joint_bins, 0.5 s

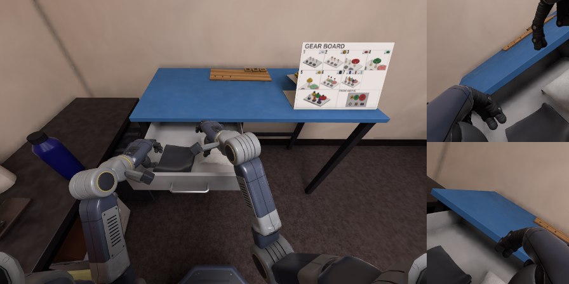R joints -26 28 0 106 2 -74 12, 532 41 892, 30 32 -90, 89 25 38, 83, tips 15 -2 125, 24 96 125, 6 96 126, -10 40 66, -21 39 60. L joints 6 7 9 126 24 -74 -15, 484 207 862, 41 -15 -90, -90 11 -43, 32, tips 15 -23 124, 24 -71 126, 6 -70 125, -10 -40 66, -21 -39 59. Torso joints 461. Base. Head 0 46. Camera 113 1 1323, 70 0 -72, 0 -100 0

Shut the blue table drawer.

151 117 136 160 134 113 102 221 128 128 128 128 128 128 128 128 128 128 128 128 128 128 128 114 67 112 164 107 176 143 85 128 128 128 128 128 128 128 128 128 128 128 128 128 128 128 128 128 128 128 128 128
